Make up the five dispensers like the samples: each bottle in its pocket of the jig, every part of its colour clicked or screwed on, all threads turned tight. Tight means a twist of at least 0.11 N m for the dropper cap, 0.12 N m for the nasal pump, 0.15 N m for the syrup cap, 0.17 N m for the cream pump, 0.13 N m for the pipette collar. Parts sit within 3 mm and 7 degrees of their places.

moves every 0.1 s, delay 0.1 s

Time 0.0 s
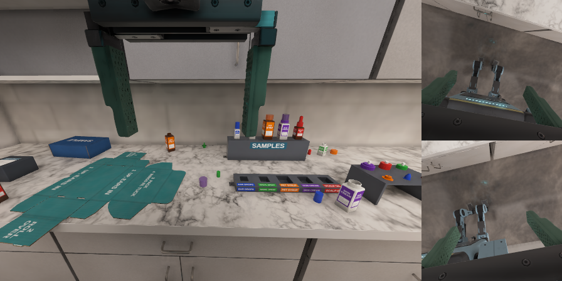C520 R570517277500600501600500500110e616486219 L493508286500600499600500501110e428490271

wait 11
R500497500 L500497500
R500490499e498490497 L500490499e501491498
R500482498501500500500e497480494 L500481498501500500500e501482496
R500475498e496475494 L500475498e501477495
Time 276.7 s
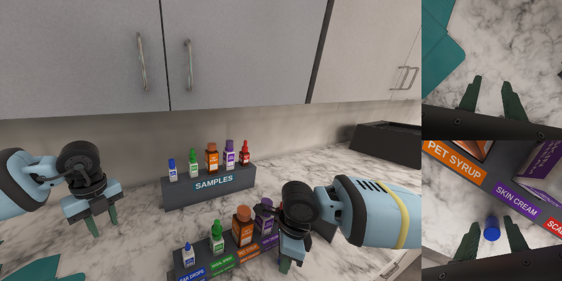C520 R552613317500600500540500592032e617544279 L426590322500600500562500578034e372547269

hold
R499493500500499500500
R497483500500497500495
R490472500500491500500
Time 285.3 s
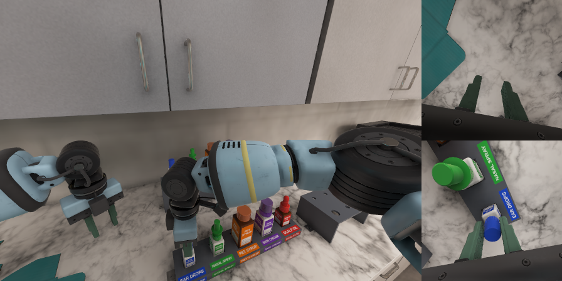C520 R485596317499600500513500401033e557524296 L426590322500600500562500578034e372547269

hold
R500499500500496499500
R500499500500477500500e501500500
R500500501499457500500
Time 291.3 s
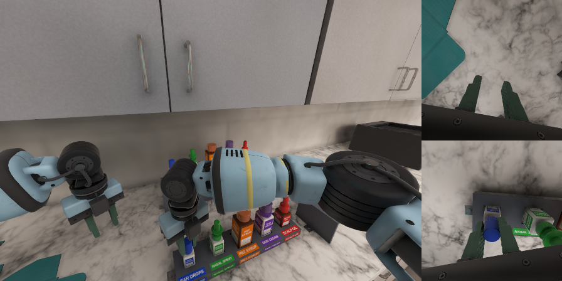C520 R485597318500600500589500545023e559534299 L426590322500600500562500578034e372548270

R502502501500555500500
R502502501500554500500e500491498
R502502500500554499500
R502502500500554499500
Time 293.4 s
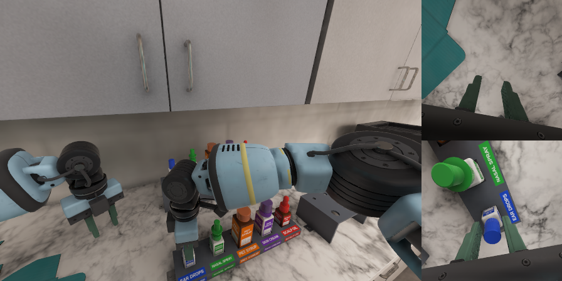C520 R486597317500600500519500402035e557526296 L426590322500600500562500578034e372547269

R500500501500447500500
R499499501500445500500
R499500500500445500500e501510503
R499500501500445500500
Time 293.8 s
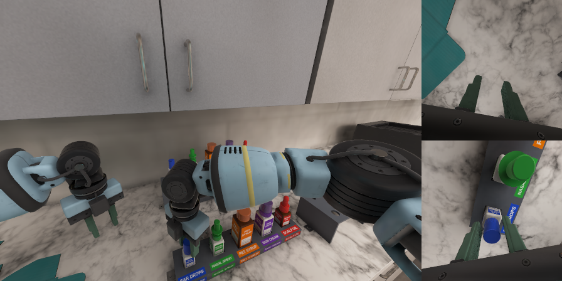C520 R485597317500600500582500443035e558530297 L426590322500600500562500578034e372547269

R499500500499445500500e499507502
R499499500499445500500 Le500496499
R499500500500445500500
R499500500500445500500
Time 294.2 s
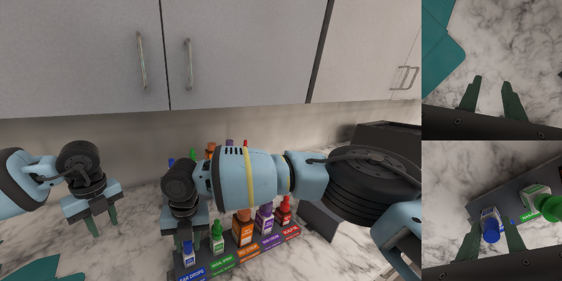C520 R485597317500600500598500521035e558532298 L426589322500600500562500578034e372547269

R500502499499445500500
R499499500500445500500e501505501
R499499500500445500500
R499499499500445500500e499505501
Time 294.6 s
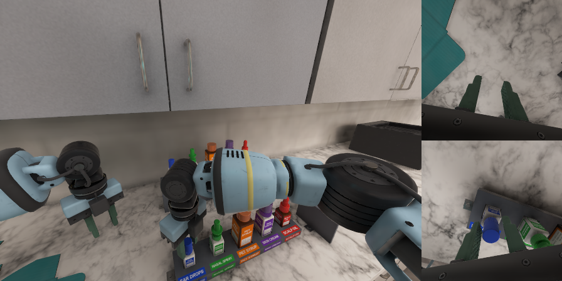C520 R485596317500600500542500591035e559536299 L426590322500600500562500578034e372547269

R499500499500446500500
R500500499500449500500e499504501
R500501499500467500500
R500500500500488500500
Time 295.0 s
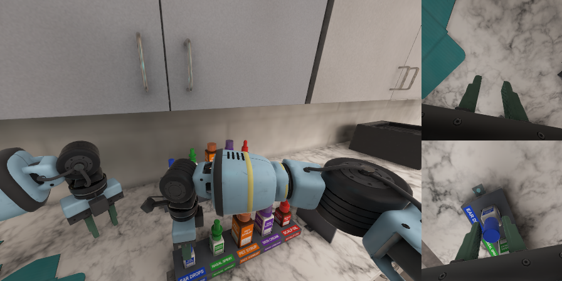C520 R485596317500600500479500598035e559538299 L426590322500600500562500578034e372547269

hold
hold
R500500500500501500484
hold
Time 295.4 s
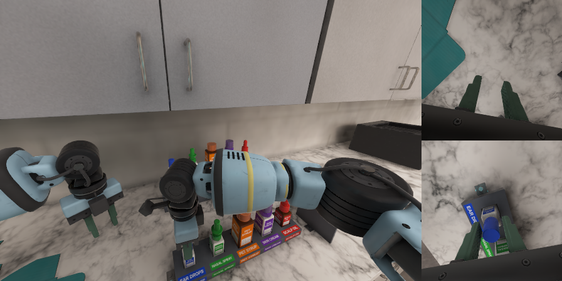C520 R485596317500600500474500597035e559538299 L426589322500600500562500578034e372547269

R500500500500500500500
hold
R500500500500504500500
R500500500500522500495
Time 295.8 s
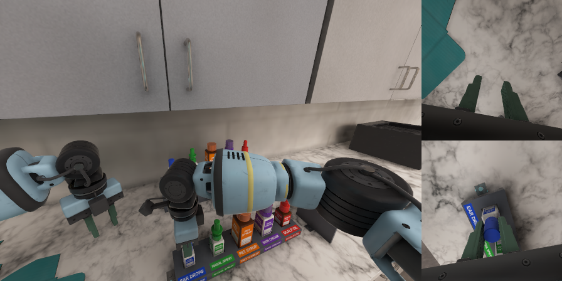C520 R485596317500600500475500597023e559538299 L426589322500600500562500578034e372547269

R500501501500542500500e499494499
R501501501500552500500
R501501501500553500500
R501501501500553500500e500494499
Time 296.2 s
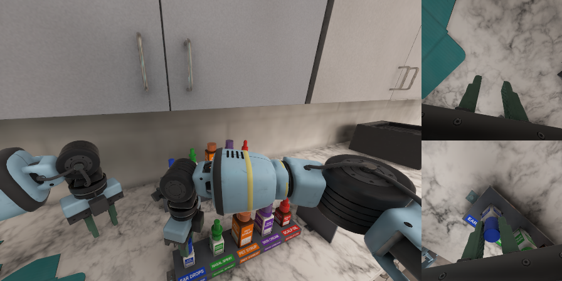C520 R485597317500600500535500594023e559537299 L426589322500600500562500578034e372547269

R501501501500554500500
R501501501500554499500
R502501501500554499500e500492498
R502501500501554500500
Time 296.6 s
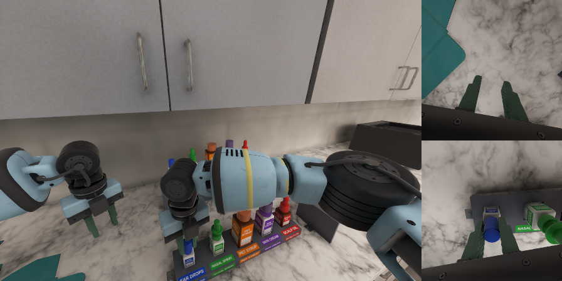C520 R485597317500600500592500540023e559535298 L426590322500600500562500578034e372547269

R502502500501554500500
R502502500500554499500e499492498
R502502500500554499500
R502502500500554499500
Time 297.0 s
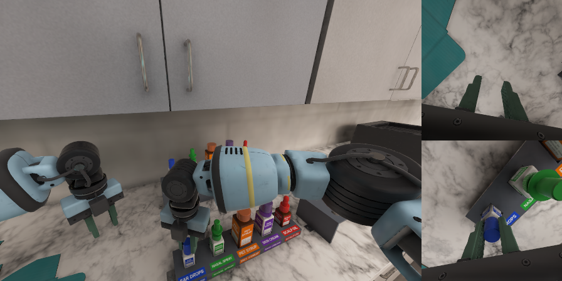C520 R485597317499600500593501463023e559531298 L426590322500600500562500578034e372547269

R502502500500554499500e498492498
R503501500500554499500
R502501499500551499500e497488496
R501501499500533499500
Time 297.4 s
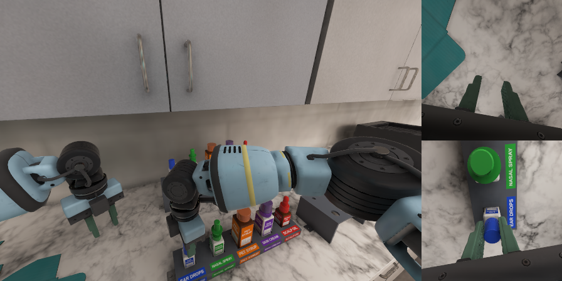C520 R485597317499600500539501408023e558528297 L426590322500600500562500578034e372547269

R501501499500513499500
hold
hold
R500501500500500500518
hold
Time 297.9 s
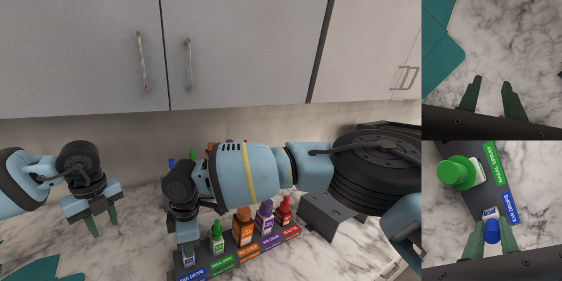C520 R486597317500600500520500402023e557525296 L426589322500600500562500578034e372547269

hold
hold
R500497500
R500487500
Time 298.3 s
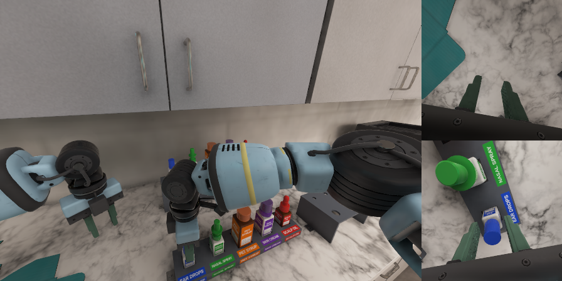C520 R486597317500600500520500402041e557525296 L426589322500600500562500578034e372547269

R500474499
R501464496500498500500
R504459490500495500500
R508457482500491500500
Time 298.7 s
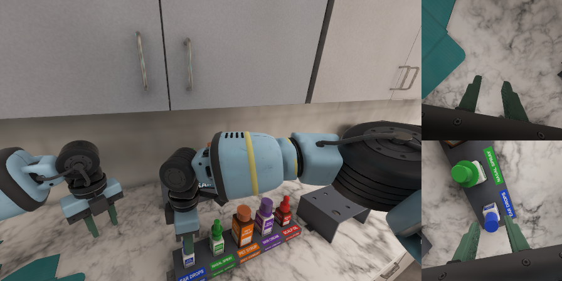C520 R486585316500600501522501403041e560519294 L426589322500600500562500578034e372547269

R511457475499488499500e516476489
R512459471499486499500e515476488
R512462471500486500500e515478488
R510472476500489500500
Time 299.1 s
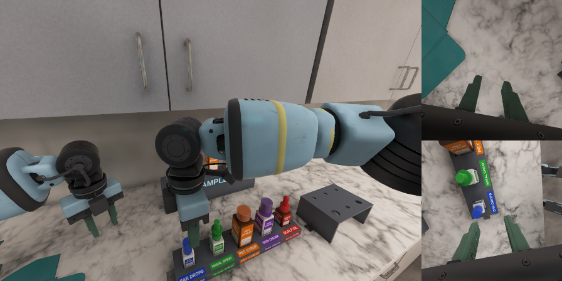C520 R490569306500600500537500407041e564511290 L426589322500600500562500578034e372547269

R508482482500492499500
R504492490499495499500
R501497497
hold
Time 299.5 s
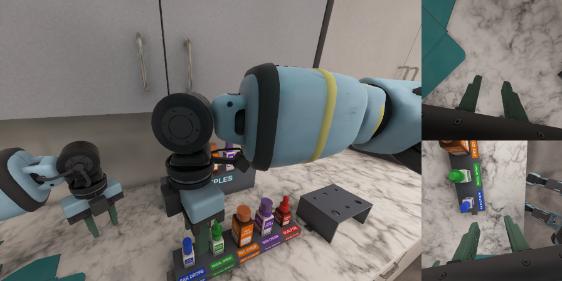C520 R493560298500600501549500413041e568507287 L426590322500600500562500578034e372547269

hold
hold
hold
hold
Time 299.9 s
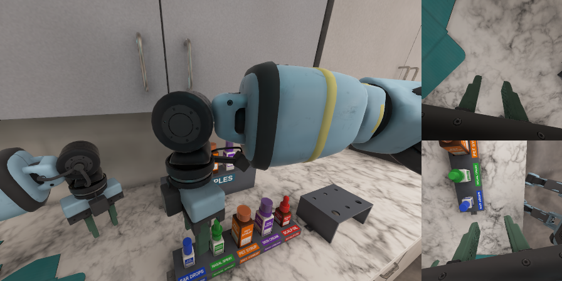C520 R493560298500600500549500413041e568507287 L426590322500600500562500578034e372547269

hold
hold
hold
hold
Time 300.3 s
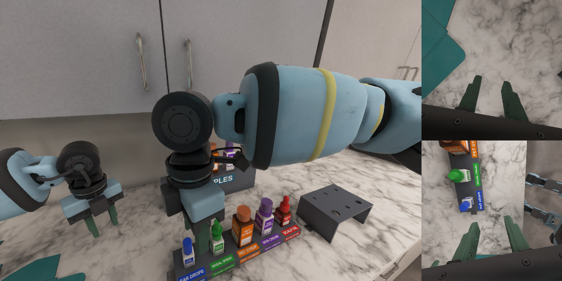C520 R493560298500600500549500413041e568507287 L426590322500600500562500578034e372547269

done
